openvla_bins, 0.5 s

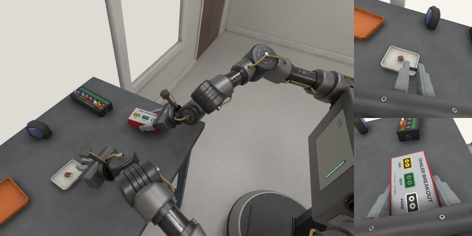R -112 10 843, -80 15 59, 35 -68 65, 70. L -287 143 670, -79 7 60, 43 -65 63, 14. Camera 1524, 5 -68 -73

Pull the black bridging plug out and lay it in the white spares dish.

128 128 128 128 128 128 139 118 129 135 128 128 128 0
